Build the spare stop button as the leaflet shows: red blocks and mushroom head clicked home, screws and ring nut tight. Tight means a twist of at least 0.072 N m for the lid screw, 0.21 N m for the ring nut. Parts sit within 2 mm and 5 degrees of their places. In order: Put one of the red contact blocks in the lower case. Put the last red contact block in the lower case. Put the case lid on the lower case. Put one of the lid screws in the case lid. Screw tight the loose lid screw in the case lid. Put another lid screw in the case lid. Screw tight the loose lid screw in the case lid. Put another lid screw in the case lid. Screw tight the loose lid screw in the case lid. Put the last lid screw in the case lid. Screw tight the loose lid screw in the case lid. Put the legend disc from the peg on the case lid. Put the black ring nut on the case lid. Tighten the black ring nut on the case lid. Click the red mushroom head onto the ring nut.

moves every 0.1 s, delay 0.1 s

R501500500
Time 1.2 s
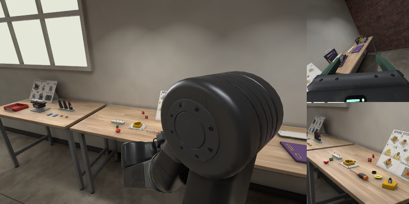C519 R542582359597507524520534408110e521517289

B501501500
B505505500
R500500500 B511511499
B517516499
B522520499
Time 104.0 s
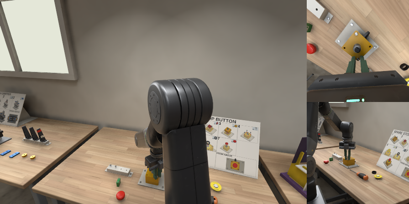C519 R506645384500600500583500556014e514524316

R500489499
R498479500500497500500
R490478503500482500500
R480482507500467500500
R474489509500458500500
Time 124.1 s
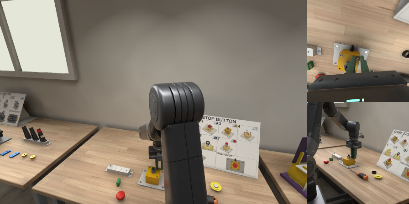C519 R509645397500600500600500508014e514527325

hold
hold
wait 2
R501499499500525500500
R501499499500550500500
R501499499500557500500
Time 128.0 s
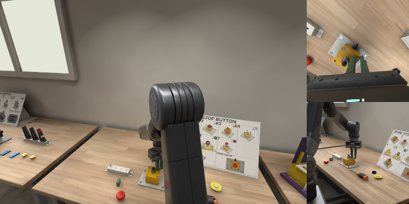C519 R509645397500600500586500550014e514527325

R500499499500450500500
R501499499500443500500
R501499499500442500500
R501499499500442500500
R500499499500442500500
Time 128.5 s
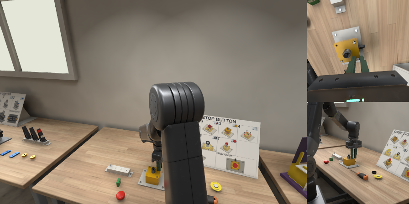C519 R509645397500600500522500598014e514527325

R500500499500442500500
R501500499500442500500
R501499499500442500500
R500499499500442500500
R500499499500441500500
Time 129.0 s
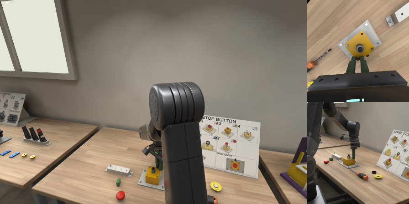C519 R509645397500600500422500562014e514527325

R501499499500441500500
R501499499500442500500
R500500499500442500500
R500500499500442500500
R501499499500442500500
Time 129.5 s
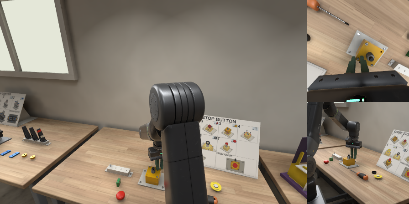C519 R509645397500600500410500456014e514527325

R501499499500442500500
R501499499500442500500
R500499499501442500500
R500499499501442500500
R501499499500442500500
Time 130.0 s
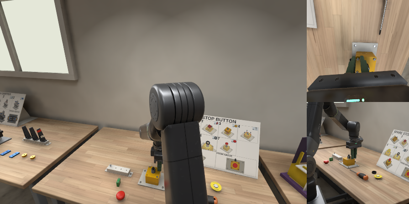C519 R509645397500600500500500400014e514527325

R501500499500442500500
R500500499500441500500
R500499499501441500500
R501499499501442500500
R501499499500446500486
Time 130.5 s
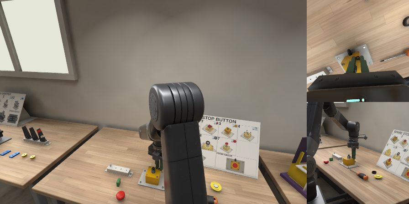C519 R509645397500600500595500468014e514527325

R500499499500467500500
R500500499500489500500
hold
hold
hold
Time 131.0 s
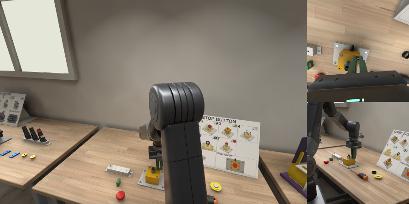C519 R509645397500600500600500508008e514527325

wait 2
R501500499500525500500
R501500499500550500500
R500500499500558500500
R500500499500558500500
R500500499500558500500
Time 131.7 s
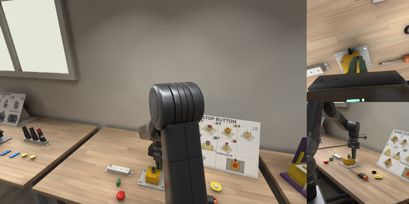C519 R509645397500600500587500450008e514527325

R500500499500558500500
R500500499500558500500
R500500499500558500500
R500500499501558500500
R500500499501558500500
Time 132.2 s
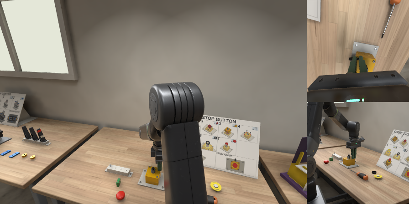C519 R509645397500600499493500400008e514527325

R500500499500558500500
R500499499500558501500
R500499499500558501500
R500500499500559500500
R500500499500559500500
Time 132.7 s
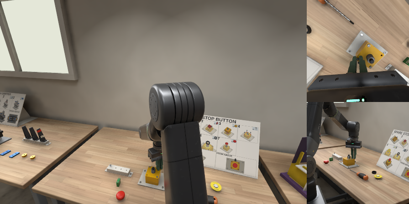C519 R509645397500600500407500463008e514527325

R500500499500558501500
R500500499500558501500
R501500499500558500500
R501500499500558500500
R501500499500558500500
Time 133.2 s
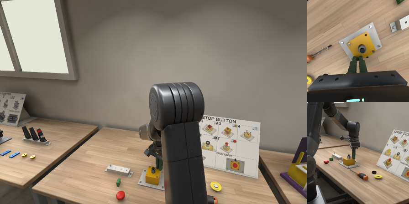C519 R509645397500600500427500568008e514527325

R501500499500558500500
R501499499500558500500
R501500499500559500500
R501500499500559500500
R501499499500558500500
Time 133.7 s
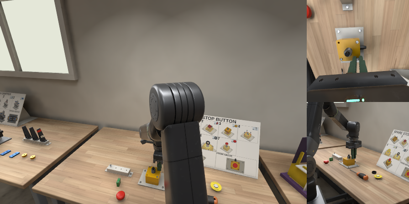C519 R509645397500600500530500595008e514527325

R501499499500554500510
R501499499500533499507
R501499499500511499500
hold
hold
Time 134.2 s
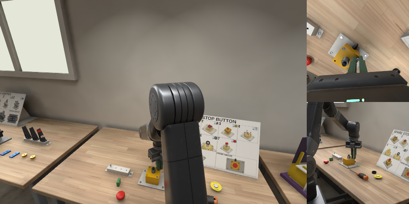C519 R509645397500600500587500550016e514527325

R500500499
hold
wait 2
R501499499500476501500
R501499499500452501500
R500499499500444500500
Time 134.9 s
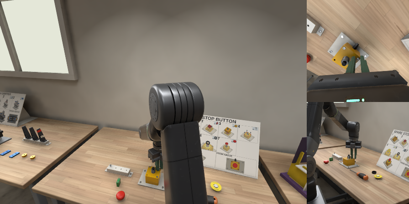C519 R509645397500600500578500563015e514527325

R500499499500443500500
R500499499500444500500
R501499499500444500500
R501499499500443500500
R501500499500444501500
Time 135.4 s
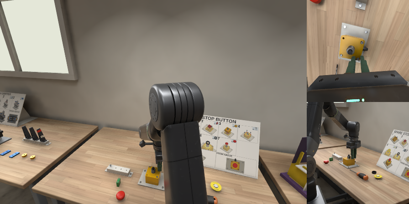C519 R509645397500600500471500596015e514527325

R500500499500444501500
R500499499500444500500
R500499499500443500500
R501499499500443500500
R501499499500444500500
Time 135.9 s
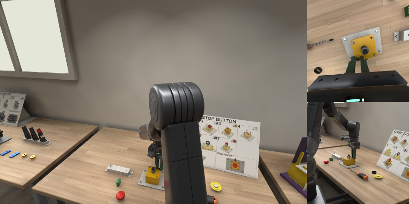C519 R509645397500600499404500529015e514527325

R501499499500448500486
R500499499501468500500
R500500499501489500500
hold
hold
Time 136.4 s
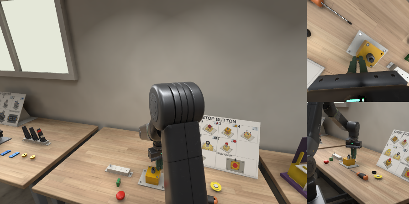C519 R509645397500600500409501458008e514527325

hold
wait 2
R501500499499524500500
R501500499500548500500
R501500499500556500500
R500500499500557501500
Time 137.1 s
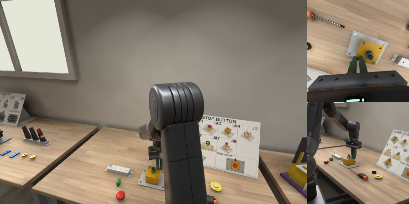C519 R509645397501600500400501493008e514527325

R500500499500557501500
R500500499500556500500
R500500499500556500500
R500500499500556500500
R500500499501556500500
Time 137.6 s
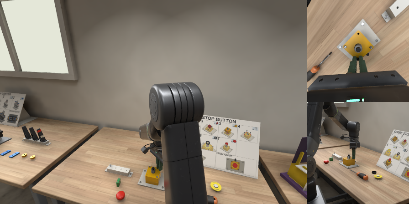C519 R509645397500600499448500585008e514527325

R500500499501557500500
R500500499500557500500
R500500499500557500500
R501500499500556500500
R501499499500552500510
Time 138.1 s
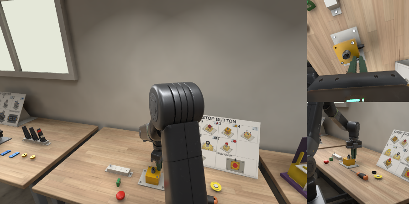C519 R509645397500600500560500580008e514527325

R501499499500533500506
hold
hold
hold
hold
